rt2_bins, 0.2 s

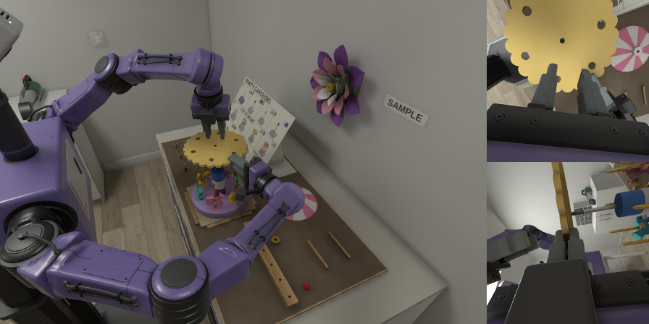R 540 -105 249, -23 97 0, 1 0 -100, 7. L 506 -59 330, 13 20 -97, 84 -54 0, 30. Camera 280 -686 755, 35 70 -63, 89 -45 -1

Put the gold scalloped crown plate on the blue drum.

0 128 128 125 128 128 128 254 128 128 128 128 128 128 173
